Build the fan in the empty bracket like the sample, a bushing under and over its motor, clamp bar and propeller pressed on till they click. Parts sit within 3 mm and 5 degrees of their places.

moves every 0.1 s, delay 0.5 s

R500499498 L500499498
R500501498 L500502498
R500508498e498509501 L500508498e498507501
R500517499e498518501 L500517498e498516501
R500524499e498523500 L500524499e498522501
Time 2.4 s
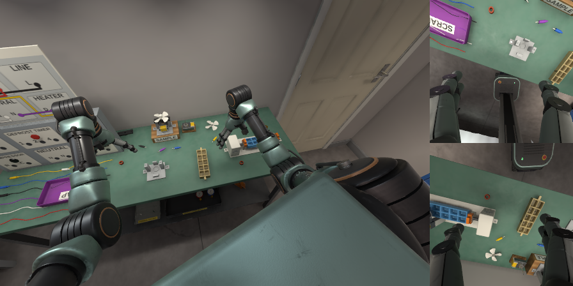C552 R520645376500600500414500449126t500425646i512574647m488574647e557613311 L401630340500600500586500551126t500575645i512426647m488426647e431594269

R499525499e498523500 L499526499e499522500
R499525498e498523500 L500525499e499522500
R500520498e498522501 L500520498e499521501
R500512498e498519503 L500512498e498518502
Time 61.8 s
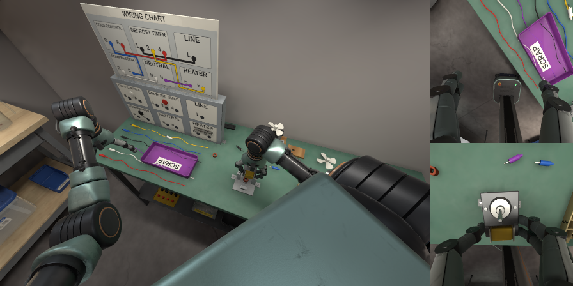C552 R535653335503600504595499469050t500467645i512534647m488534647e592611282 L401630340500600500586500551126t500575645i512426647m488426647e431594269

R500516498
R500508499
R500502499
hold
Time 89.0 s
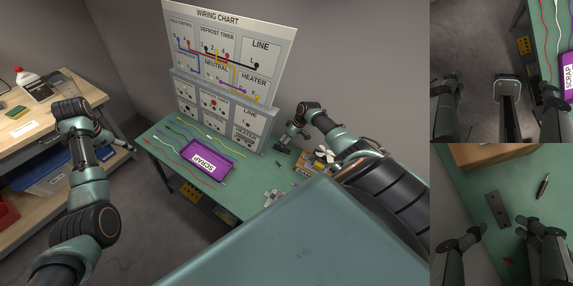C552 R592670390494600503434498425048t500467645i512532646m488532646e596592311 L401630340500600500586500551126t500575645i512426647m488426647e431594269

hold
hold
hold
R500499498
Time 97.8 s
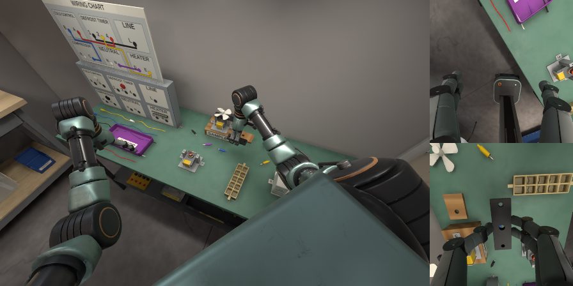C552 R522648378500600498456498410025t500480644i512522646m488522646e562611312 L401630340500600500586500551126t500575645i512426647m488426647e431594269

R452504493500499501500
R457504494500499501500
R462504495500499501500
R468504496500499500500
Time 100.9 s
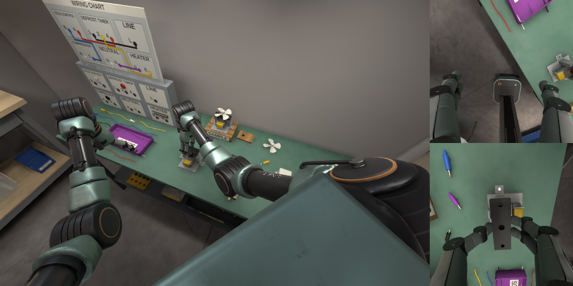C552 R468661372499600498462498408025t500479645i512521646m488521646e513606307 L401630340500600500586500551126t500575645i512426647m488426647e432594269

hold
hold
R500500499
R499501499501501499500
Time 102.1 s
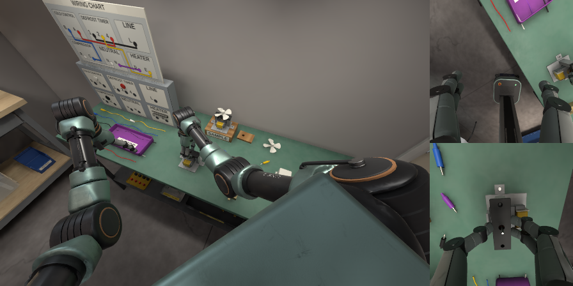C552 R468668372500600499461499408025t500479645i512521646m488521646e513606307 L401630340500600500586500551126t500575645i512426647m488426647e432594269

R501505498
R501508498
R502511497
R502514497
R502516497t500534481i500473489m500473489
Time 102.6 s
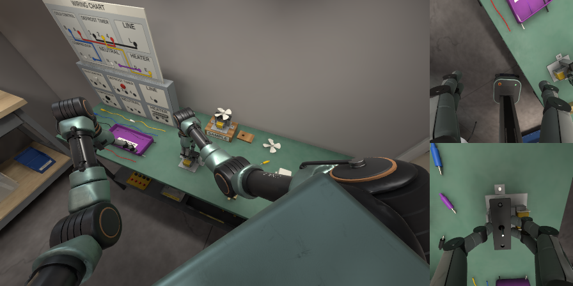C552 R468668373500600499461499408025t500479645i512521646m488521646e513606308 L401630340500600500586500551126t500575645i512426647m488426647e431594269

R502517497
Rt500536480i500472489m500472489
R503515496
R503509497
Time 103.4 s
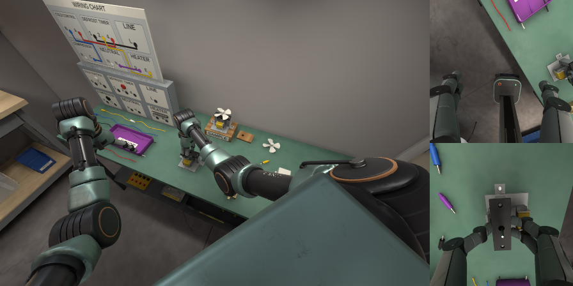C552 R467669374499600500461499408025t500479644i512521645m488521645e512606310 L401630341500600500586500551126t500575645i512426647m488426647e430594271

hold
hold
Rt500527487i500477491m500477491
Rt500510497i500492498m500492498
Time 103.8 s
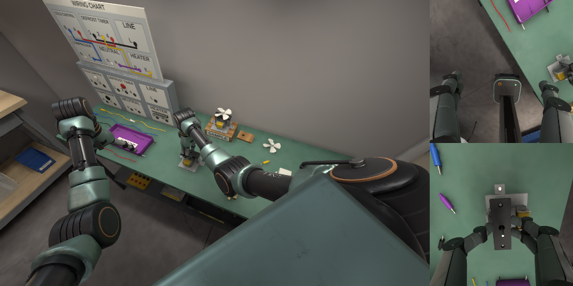C552 R468668373500600498461498408025t500479644i512521646m488521646e513606308 L401631340500600500586500551126t500575645i512426647m488426647e431594269

Rt500499500i500501500m500501500
Rt500498500i500502500m500502500
Rt500498500i500503500m500503500
Rt500497500i500504500m500504500
Rt500495500i500505500m500505500
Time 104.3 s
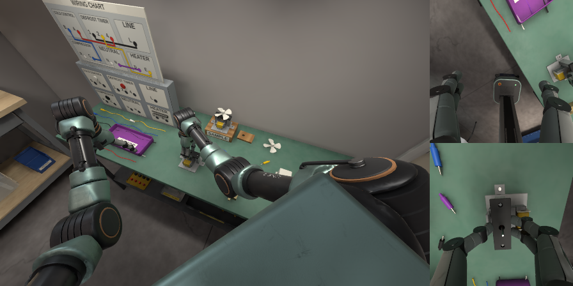C552 R468668372500600498461498408026t500478644i512522646m488522646e514607307 L401630340500600500586500551126t500575645i512426647m488426647e432594269

hold
Rt500497500
Rt500498501
R500497499i500501500m500501500
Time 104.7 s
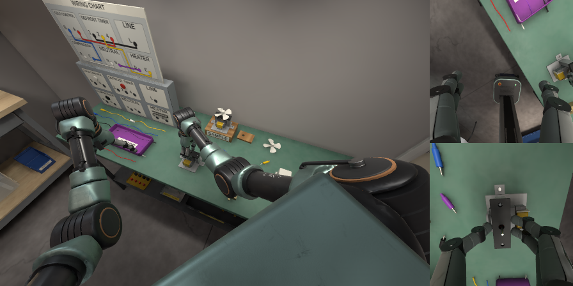C552 R468667372500600499461499408033t500475645i512525646m488525646e513607307 L401630340500600500586500551126t500575645i512426647m488426647e431594269

R501487499
R502476499t500504500i500496500m500496500
R509470500500501500500t500505500m500495500
R518473502500502500500t500505500i500495500m500495500
R536482507500504500500t500504499i500498500
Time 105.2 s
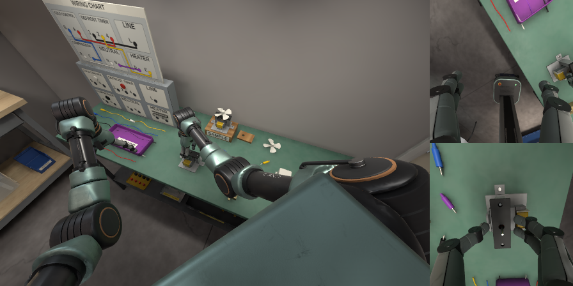C552 R468668372500600498461499408042t500470645i512529646m488529647e513606307 L401630340500600500586500551126t500575645i512426647m488426647e431594269

R550494509500505500500t500513496i500491498m500491498
R560501511500506500500t500504499i500497499m500497499
R559504511500506500500t500497501i500500501m500501500
R560504512500507499500t500494502i500503501m500503501
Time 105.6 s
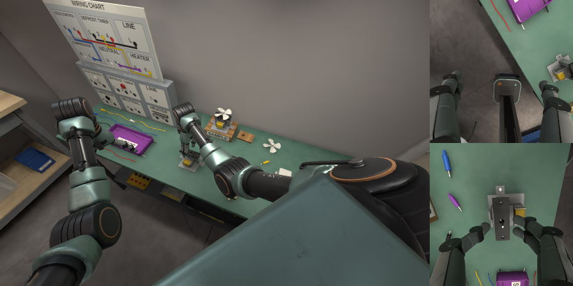C552 R469660373500600499461499408037t500473646i512527646m488526646e514607307 L401630340500600500586500551126t500575645i512426647m488426647e432594269

R557504511500506500500
R558504512500506500500
R557504511500506500500
R559505511500507499500
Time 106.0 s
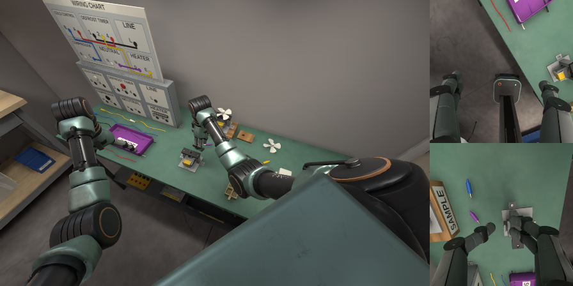C552 R490656377500600499454499411022t500481644i512520645m488520645e531612309 L401630340500600500586500551126t500575645i512426647m488426647e431594269

R558504511501507500500
R557504511500506500500
R557504511500506500500
R557504511501506499500
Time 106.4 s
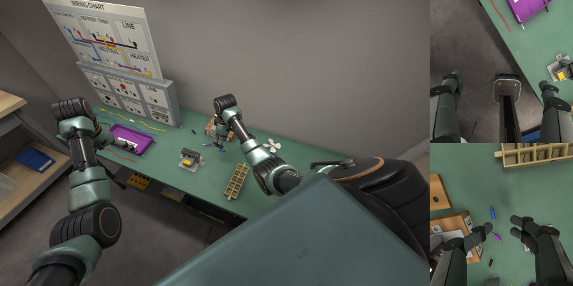C552 R514658382500600499446499416029t500476645i512523646m488523646e551612312 L401630340500600500586500551126t500575645i512426647m488426647e431594269

R556504510501507499500
R553503510501506500500
R551503509500506500500
R544503508500505500500
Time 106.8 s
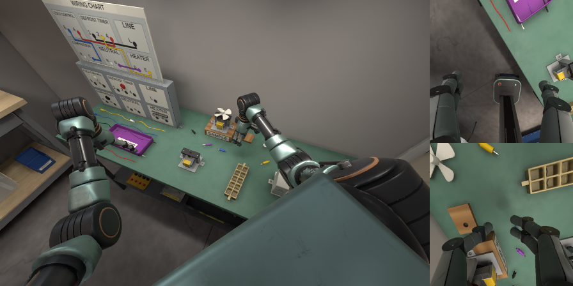C552 R538661387500600499438499421030t500476645i512523646m488523646e569607314 L401630340500600500586500551126t500575645i512426647m488426647e431594269

R539503507501504500500
R532504505501503500500
R526504504501503499500
R519505503
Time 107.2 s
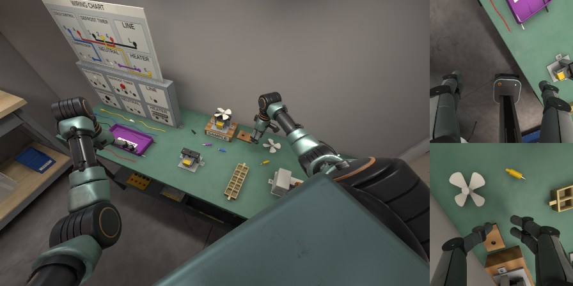C552 R560663392500600500432500427030t500476645i512523646m488523646e581600315 L401630340500600500586500551126t500575645i512426647m488426647e431594269

R513506501500501499500
R507508499500501500500
R501507499
R499505499
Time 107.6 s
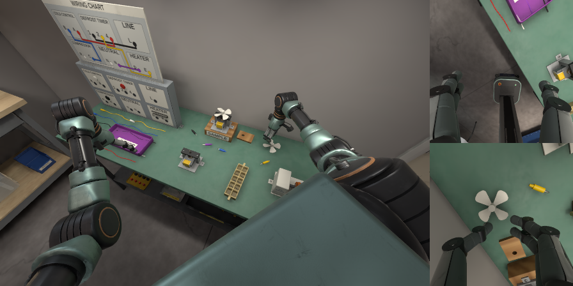C552 R576665395500600500427499431030t500476645i512523646m488523646e585596317 L401630340500600500586500551126t500575645i512426647m488426647e431594269

hold
R500499498
hold
hold
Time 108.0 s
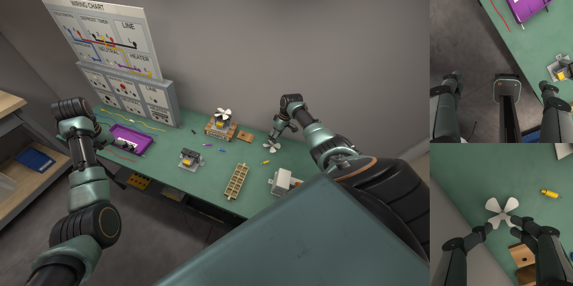C552 R581668396500600500426500433030t500476645i512523646m488523646e584596318 L401630340500600500586500551126t500575645i512426647m488426647e431594269

hold
hold
hold
R499498498
hold
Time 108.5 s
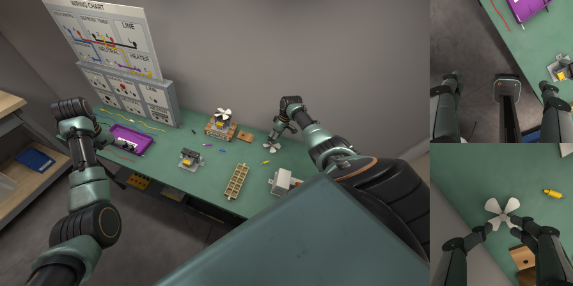C552 R581669397500600500426500433030t500476645i512523646m488523646e584596318 L401630340500600500586500551126t500575645i512426647m488426647e431594269

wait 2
R499507498
R499515497
R499519497
R499518497
R499514498
R499510498 L500499498
R500504498
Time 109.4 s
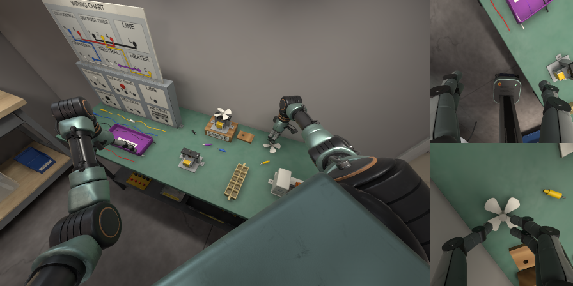C552 R580672396500600500426500433030t500476645i512523646m488523646e582597318 L401630340500600500586500551126t500575645i512426647m488426647e431594269

R500501498
hold
Rt500504500i500496500m500496500
Rt500505500
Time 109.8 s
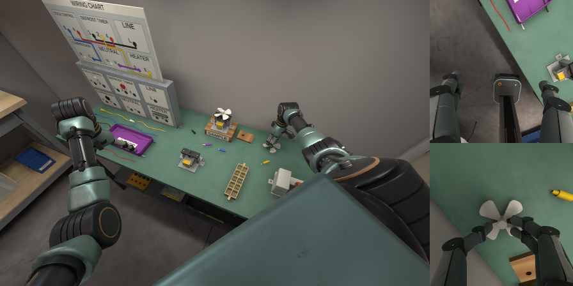C552 R580678396500600500426500433030t500476645i512523646m488523646e579598319 L401630340500600500586500551126t500575645i512426647m488426647e431594269

Ri500496500m500496500
Rt500505500i500496500m500496500
Rt500505500i500496500m500496500
Rt500505500i500496500m500496500
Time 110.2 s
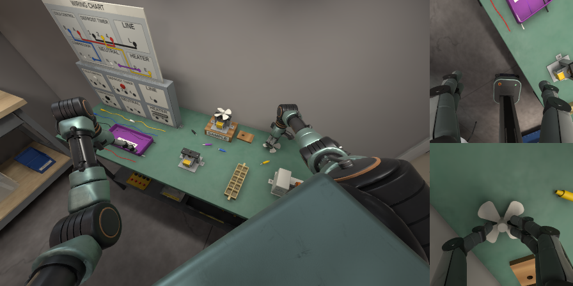C552 R580680396500600500426500433030t500476645i512523646m488523646e578598319 L401630340500600500586500551126t500575645i512426647m488426647e431594269

Rt500505500i500496500m500496500
Ri500496500m500496500
Rt500499500i500495500m500495500
Rt500507497i500495498m500495498
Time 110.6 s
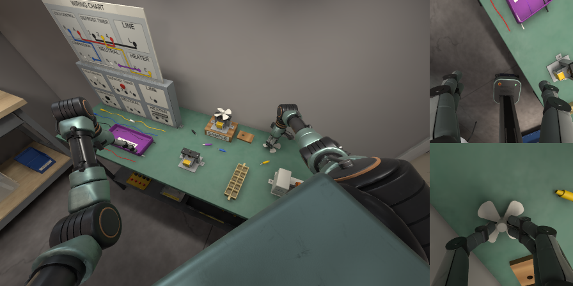C552 R580680396500600500426500433020t500482645i512519646m488518646e578598319 L401630340500600500586500551126t500575645i512426647m488426647e431594269

Rt500521490i500486494m500487494
Rt500531481i500479489m500480489
R500496498t500527484i500480490m500481491
R500488498t500524486
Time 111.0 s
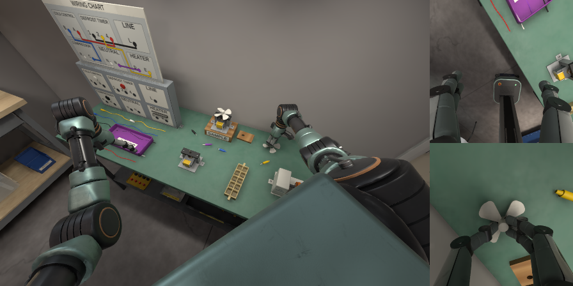C552 R580680396500600500426500433011t500487646i512515647m488514647e578598319 L401630340500600500586500551126t500575645i512426647m488426647e431594269

R500479498t500523487
R500477498t500523488i500480491
R499482498t500522488m500482492
R500490498
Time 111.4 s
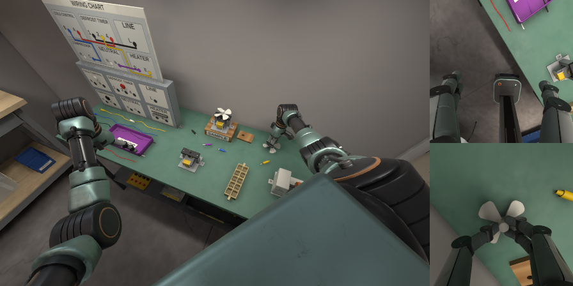C552 R580680396500600500426500433005t500490644i512513646m488512646e578598319 L401630340500600500586500551126t500575645i512426647m488426647e431594269

hold
hold
R499499499t500521488i500481491m500483492
Rt500521489
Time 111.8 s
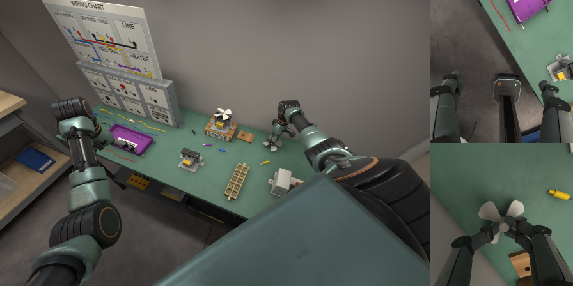C552 R580673396500600500426500433005t500490644i512513646m488511646e582597317 L401630340500600500586500551126t500575645i512426647m488426647e431594269

hold
R498498498
R487496495500497500500
R474493493499492500500
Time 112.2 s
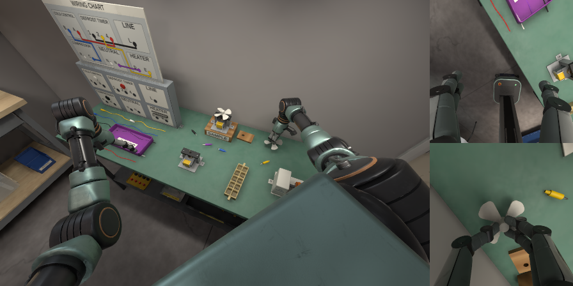C552 R580672396500600500426500433005t500490644i512513646m488512646e583597317 L401631340500600500586500551126t500575645i512426647m488426647e431594269

R459491490499487499500
R449489488499485499500
R443488487499483500500
R441487487499482500500
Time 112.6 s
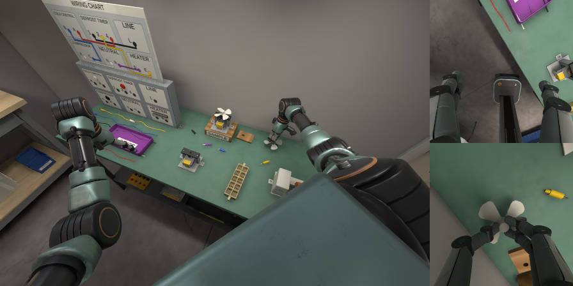C552 R578672396500600500427500432005t500490644i512513646m488512646e582598317 L401630340500600500586500551126t500575645i512426647m488426647e431594269

R443487487499482500500
R441488487499482500500
R442487487499482500500
R443488487499483500500
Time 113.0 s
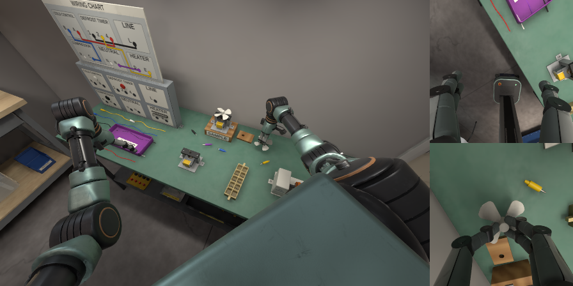C552 R559668392501600499443499418005t500490644i512513646m488512646e577603315 L401630340500600500586500551126t500575645i512426647m488426647e431594269

R443488487499483500500
R442488487498482500500
R442487487498482500500
R444488488499483501500
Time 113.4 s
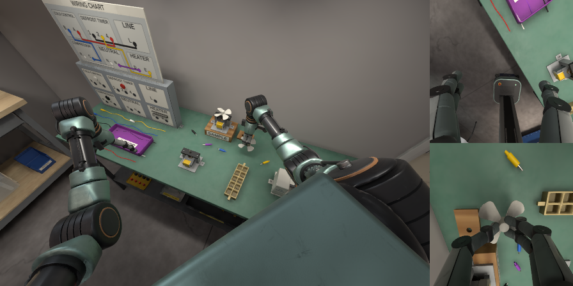C552 R535663387502600498466498406005t500490644i512513646m488512646e563609314 L401630340500600500586500551126t500575645i512426647m488426647e431594269

R442488487499483501500
R444488487499483500500
R446488488499483500500
R450490489499485501500
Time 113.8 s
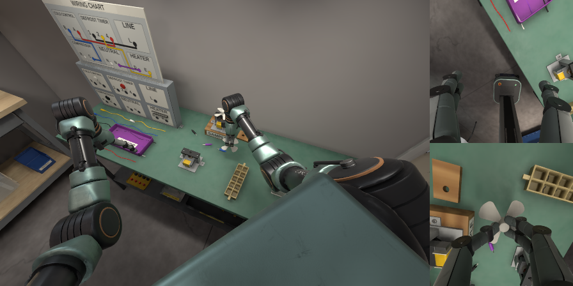C552 R512659382503600496490496401005t500490644i512513646m488512646e545612313 L401630340500600500586500551126t500575645i512426647m488426647e431594269

R457492490499487501500
R462493491499488501500
R469495492500490500500
R475498493500492500500
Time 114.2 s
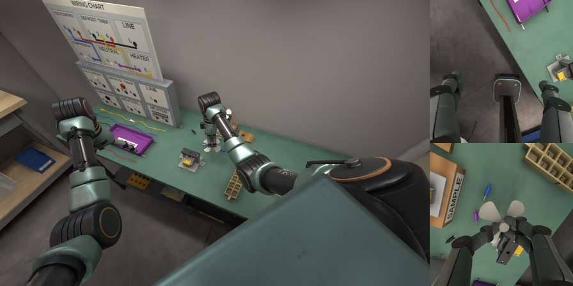C552 R489654378503600495514495401005t500490644i512513646m488512646e526609312 L401630340500600500586500551126t500575645i512426647m488426647e431594269

R482501494500494501500
R488503497500496501500
R495506498
R499507499
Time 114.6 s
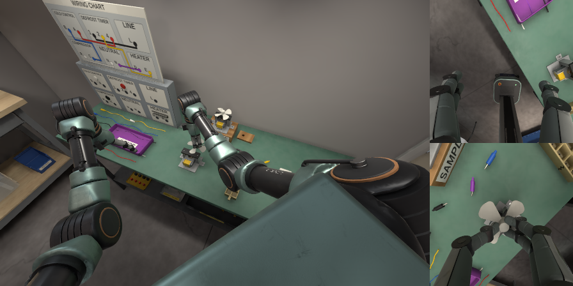C552 R473652374504600494531493405005t500490644i512513646m488512646e514604311 L401630340500600500586500551126t500575645i512426647m488426647e432594269

R501506498
R501503499
hold
R500499499
